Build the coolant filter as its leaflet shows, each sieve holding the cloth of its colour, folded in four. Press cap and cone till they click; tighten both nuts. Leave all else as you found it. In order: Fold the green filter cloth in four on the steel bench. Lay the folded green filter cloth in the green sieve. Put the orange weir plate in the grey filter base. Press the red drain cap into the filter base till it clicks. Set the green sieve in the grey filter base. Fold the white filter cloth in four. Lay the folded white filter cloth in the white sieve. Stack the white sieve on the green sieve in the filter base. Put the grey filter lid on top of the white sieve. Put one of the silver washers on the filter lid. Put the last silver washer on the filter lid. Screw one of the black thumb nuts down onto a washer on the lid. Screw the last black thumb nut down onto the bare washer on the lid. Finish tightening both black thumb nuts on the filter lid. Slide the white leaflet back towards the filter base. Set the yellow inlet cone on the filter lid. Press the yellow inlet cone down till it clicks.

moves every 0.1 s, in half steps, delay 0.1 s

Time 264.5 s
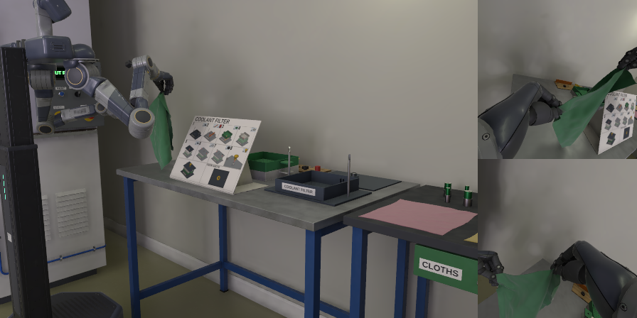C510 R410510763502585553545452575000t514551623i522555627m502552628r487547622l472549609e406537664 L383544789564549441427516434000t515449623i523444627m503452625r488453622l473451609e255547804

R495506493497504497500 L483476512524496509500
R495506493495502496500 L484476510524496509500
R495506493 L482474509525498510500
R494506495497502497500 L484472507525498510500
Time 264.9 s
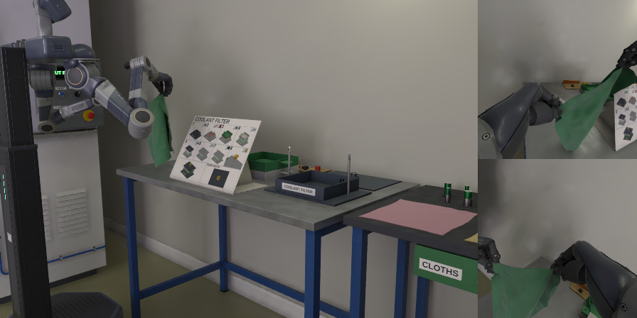C510 R409511763504586551546453575000t514551623i522555627m502552628r487547622l472549609e406537664 L380540792562561451427522435000t515449623i523444627m503452625r488453622l473451609e256545806

R495508496495502496500 L484472507524496509500
R495508496495502496500 L485472506525496508500e511470530
R494506495497502497500 L485474506525498510500
R495506493497502497500 L486472504525498510500
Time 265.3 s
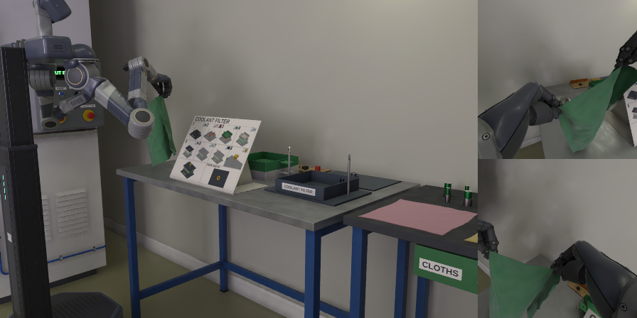C510 R409513762507587548546454576000t514551623i522555627m502552628r487547622l472549609e406537663 L376535794558574466427529438000t515448623i523443627m504453625r488453622l473451609e258540812

R495506493495504496500 L487472503524498509500
R495506493 L490472502524496509500
R495506496497502497500 L492472501525496510500
R497506495495502496500 L490472500525498510500
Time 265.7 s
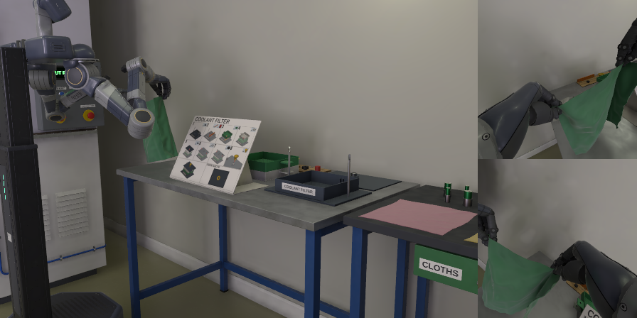C510 R408515760510588546547455576000t514551623i522555627m502552628r487547622l472549609e405537663 L373529796552584484426535443000t515448623i524443627m504453625r488453622l473451609e264529821

R494506495495502496500 L490472500524498509500
R494508495496502499500 L493474499525496508500
R495508493496502499500 L494474498526496509500
R495506493497502497500 L494476495525498510500e538444523
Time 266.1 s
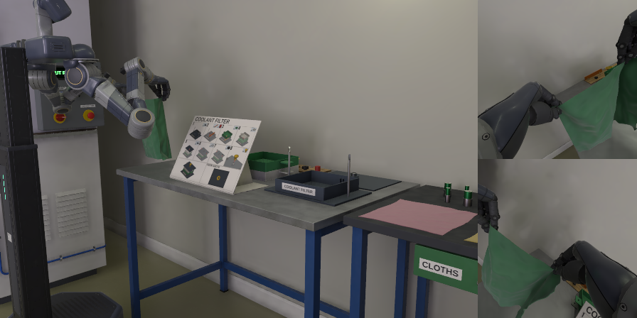C510 R408517760512590543547457577000t514551623i522555627m502552628r487547622l472549609e406537663 L372524797547588499425539447000t515447622i524443627m504453625r488453622l473451609e269523825

R497506495497504497500 L494478495525498510500
R497504495497502497500 L495484496516498506500
L498492499506498502500
hold
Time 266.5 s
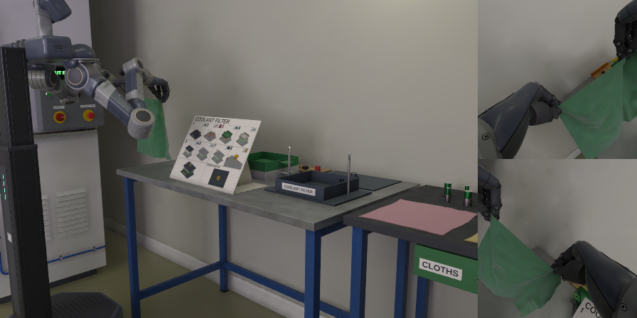C510 R407518759514590541548458577000t514551623i522555627m502552628r487547622l472549609e406537663 L371519797541590514423543453000t515447622i524443627m504453625r488453622l473451609e276513829

R497498500
hold
hold
L497500497
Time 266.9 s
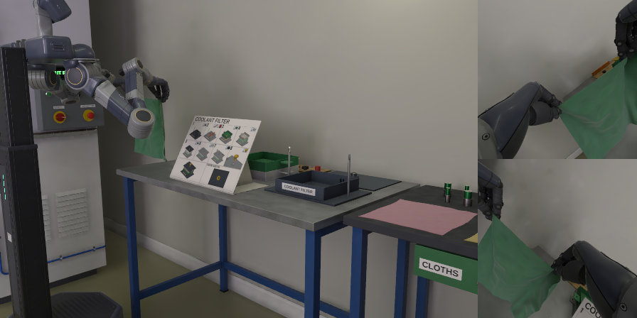C510 R407518759514590540547458577000t514551623i522555627m502552628r487547622l472549609e406537663 L371519797541590515423543452000t515447622i524443627m504453625r488453622l473451609e277512829

L497502497
hold
hold
hold
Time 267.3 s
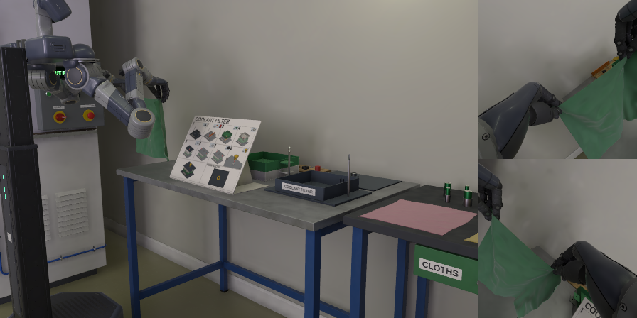C510 R407518759514590540547458577000t514551623i522555627m502552628r487547622l472549609e406537663 L371519797541590515423543452000t515447622i524443627m504453625r488453622l473451609e277513829

hold
hold
hold
hold
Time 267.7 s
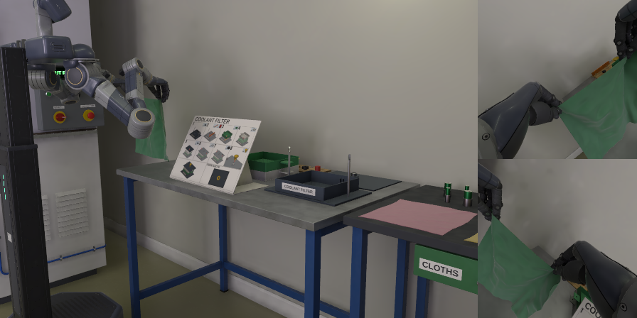C510 R407518759514590540547458577000t514551623i522555627m502552628r487547622l472549609e406537663 L371519797541590515423543452000t515447622i524443627m504453625r488453622l473451609e277513829

hold
hold
hold
hold
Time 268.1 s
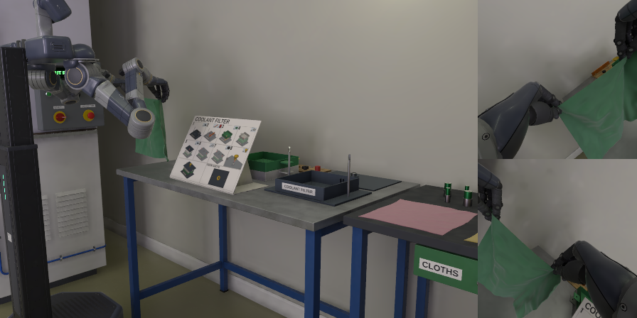C510 R407518759514590540547458577000t514551623i522555627m502552628r487547622l472549609e406537663 L371519797541590515423543452000t515447622i524443627m504453625r488453622l473451609e277513829

hold
hold
hold
hold
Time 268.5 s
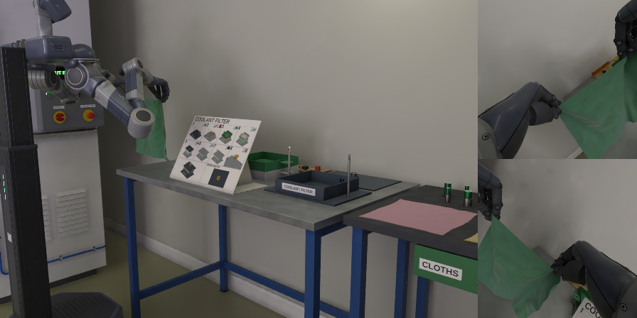C510 R407518759514590540547458577000t514551623i522555627m502552628r487547622l472549609e406537663 L371519797541590515423543452000t515447622i524443627m504453625r488453622l473451609e277513829

hold
hold
hold
hold
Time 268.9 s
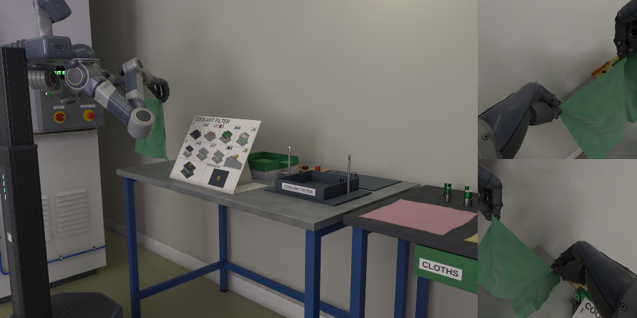C510 R407518759514590540547458577000t514551623i522555627m502552628r487547622l472549609e406537663 L371519797541590515423543452000t515447622i524443627m504453625r488453622l473451609e277513829

hold
hold
hold
hold
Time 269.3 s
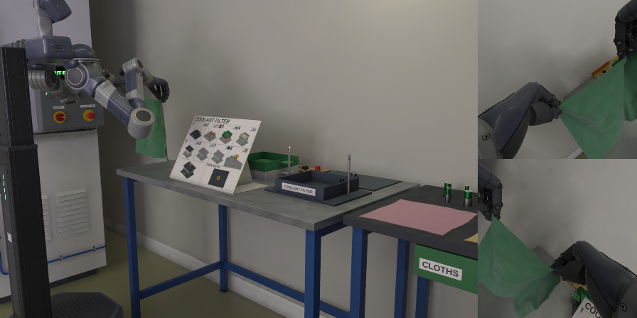C510 R407518759514590540547458577000t514551623i522555627m502552628r487547622l472549609e406537663 L371519797541590515423543452000t515447622i524443627m504453625r488453622l473451609e277513829

hold
hold
hold
hold
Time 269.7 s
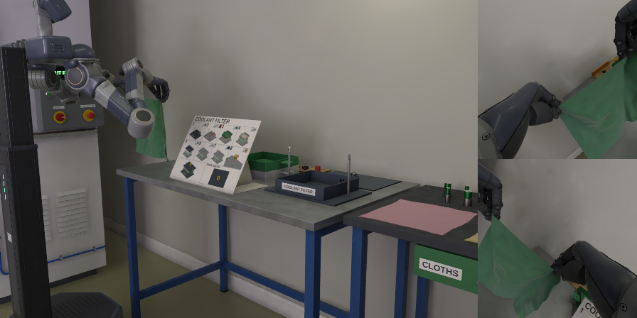C510 R407518759514590540547458577000t514551623i522555627m502552628r487547622l472549609e406537663 L371519797541590515423543452000t515447622i524443627m504453625r488453622l473451609e277513829

hold
hold
hold
B498500500
B487500500
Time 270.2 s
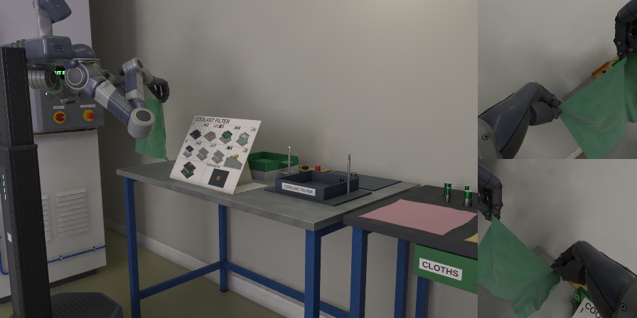C510 R407518759514590540547458577000t514551623i522555627m502552628r487547622l472549609e406537663 L371519797541590515423543452000t515447622i524443627m504453625r488453622l473451609e277513829

B472500501
B458500502
B450500502
B449500501
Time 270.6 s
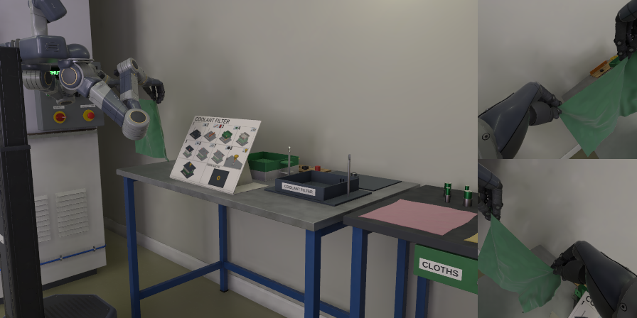C510 R400519753514591540547459578000t514551623i522555627m502552628r487547622l472549609e398537656 L364520791540590515423542452000t515447622i524443627m504453625r488453622l473451609e269512821

B455500501
B466500501
B482500501
hold
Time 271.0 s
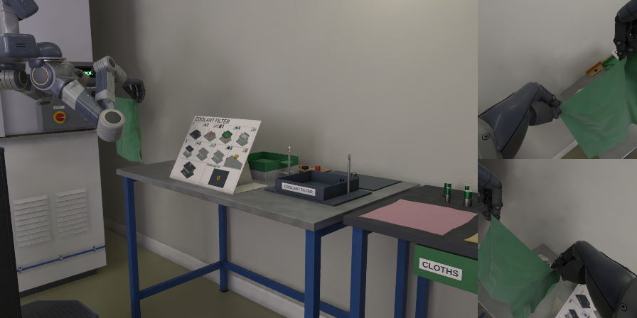C510 R383517737514590541547457578000t514551623i522555627m502552628r487547622l472549609e384537643 L347519775541590516424543452000t515447622i524443627m504453625r488453622l473451609e254513807

hold
hold
hold
hold
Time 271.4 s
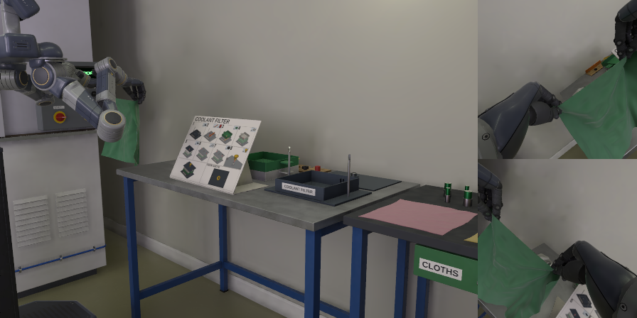C510 R385519739513591540547459578000t514551623i522555627m502552628r487547622l472549609e383537642 L348520777540590515423542452000t515447622i524443627m504453625r488453622l473451609e253513807

hold
hold
hold
hold
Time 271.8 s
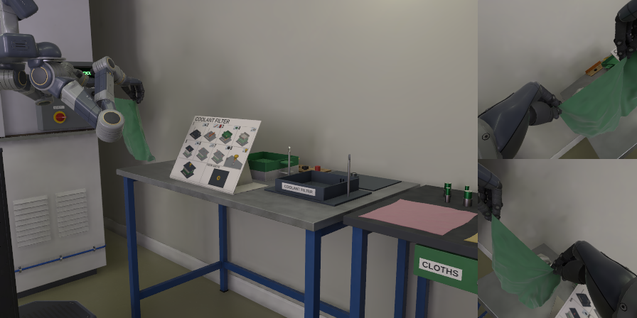C510 R384518737514590541547458578000t514551623i522555627m502552628r487547622l472549609e383537642 L347519775541590515424543452000t515447622i524443627m504453625r488453622l473451609e253512807

hold
hold
hold
hold
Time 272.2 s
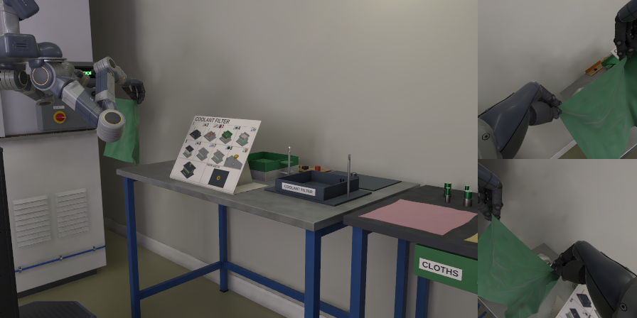C510 R384518738514590540547458578000t514551623i522555627m502552628r487547622l472549609e383537642 L347520776541590515423543452000t515447622i524443627m504453625r488453622l473451609e253513807

hold
hold
hold
hold
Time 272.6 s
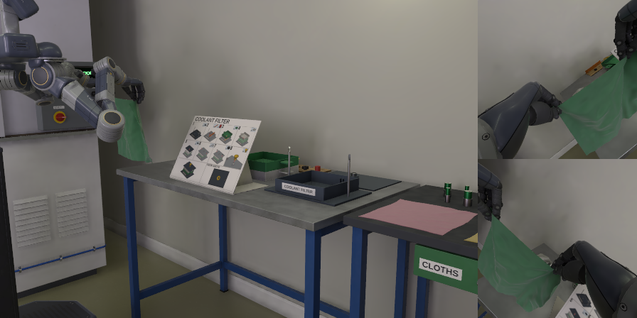C510 R384518738514590540547458578000t514551623i522555627m502552628r487547622l472549609e383537642 L347519776541590515423543452000t515447622i524443627m504453625r488453622l473451609e253513807

hold
hold
hold
hold
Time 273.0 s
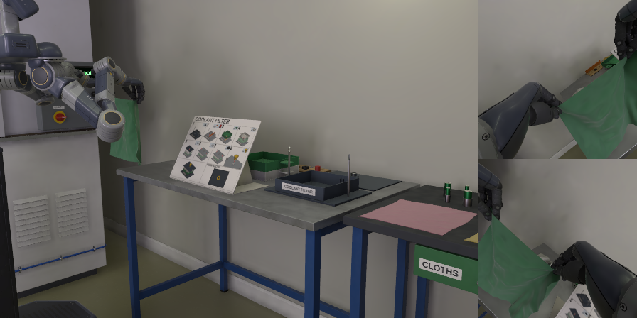C510 R384518738514590540547458578000t514551623i522555627m502552628r487547622l472549609e383537642 L347519776541590515423543452000t515447622i524443627m504453625r488453622l473451609e253513807

hold
hold
hold
hold
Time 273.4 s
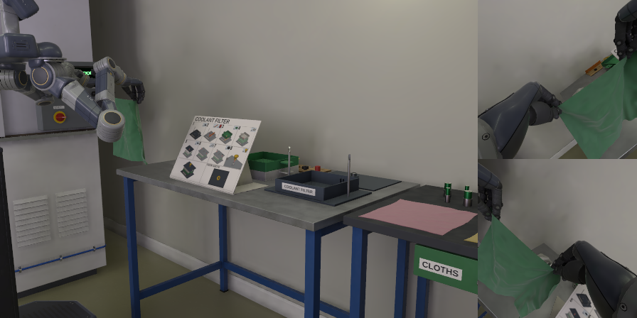C510 R384518738514590540547458578000t514551623i522555627m502552628r487547622l472549609e383537642 L347519776541590515423543452000t515447622i524443627m504453625r488453622l473451609e253513807

hold
hold
hold
hold
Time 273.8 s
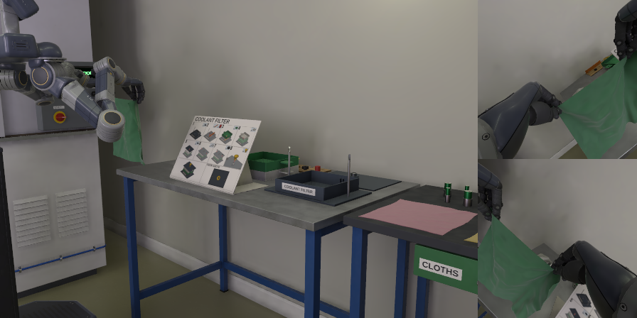C510 R384518738514590540547458578000t514551623i522555627m502552628r487547622l472549609e383537642 L347519776541590515423543452000t515447622i524443627m504453625r488453622l473451609e253513807

hold
hold
hold
hold
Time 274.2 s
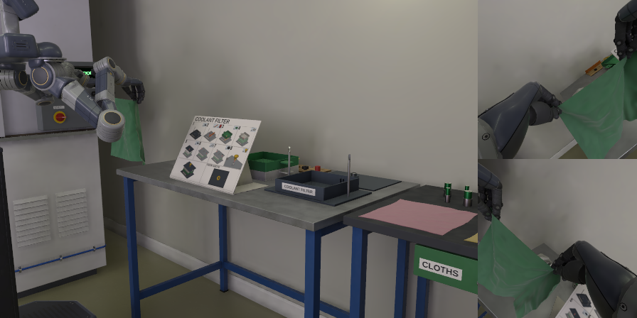C510 R384518738514590540547458578000t514551623i522555627m502552628r487547622l472549609e383537642 L347519776541590515423543452000t515447622i524443627m504453625r488453622l473451609e253513807

hold
R497500497 L497500497
R488512490 L488512490
R480524480 L480524480
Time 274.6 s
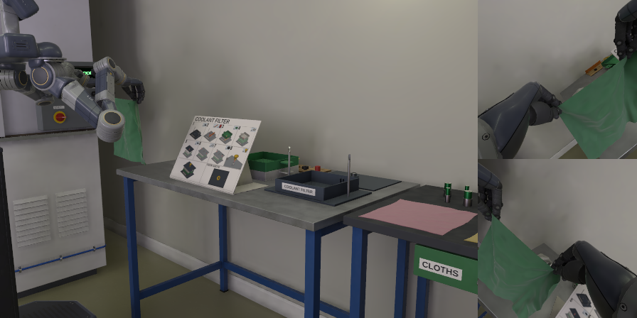C510 R384519737514590540547458578000t514551623i522555627m502552628r487547622l472549609e382538641 L347520775541590515423543452000t515447622i524443627m504453625r488453622l473451609e252513806

R475528477 L478528476500502500500
R474530478500502500500 L477528478
R474530478 L477528478
R478532479 L480532480e487514494
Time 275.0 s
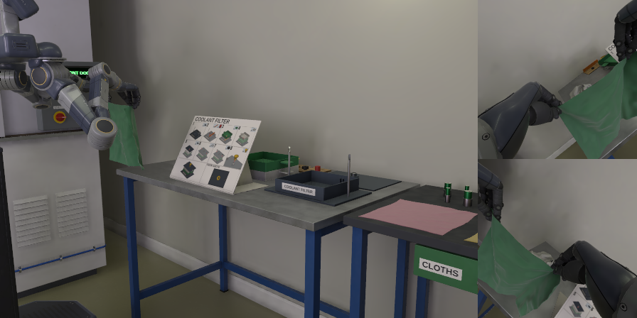C510 R379524733514590541547458577000t514551623i522555627m502552628r487547622l472549609e375544638 L343525771541590515423543452000t515447622i524443627m504453625r488453622l473451609e250517805

R488544487e432540475 L488546487
R494560495e414546475 L494560495
R497566497e403544476 L498566499
R498566499e408530475 L498566499
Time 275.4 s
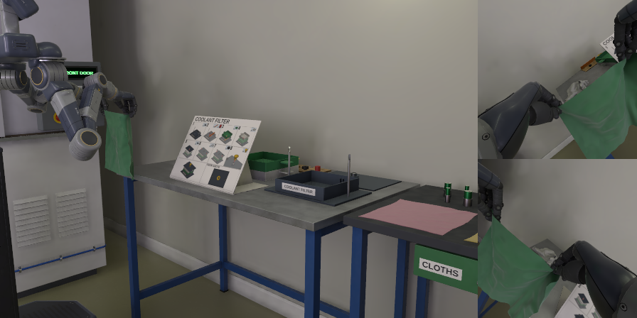C510 R376535731514590540547458577000t514551623i522555627m502552628r487547622l472549609e359553633 L340536769541590515423543452000t515447622i524443627m504453625r488453622l473451609e246522803

R498566499e434508460 L498566499
R499564502e473486448 L500564503
R514550512e502488476 L512548513
R528534526500500500500e514502512 L528532526
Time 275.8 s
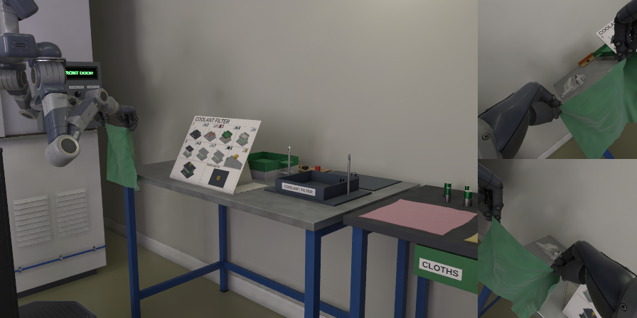C510 R376549731514590540547458577000t514551623i522555627m502552628r487547622l472549609e345556625 L341550769541590515423543452000t515447622i524443627m504453625r488453622l473451609e239529799

R534526534e515510528 L535526532
R534524534 L536524535
R533522533 L534524534
R534522531e507512535 L532522530
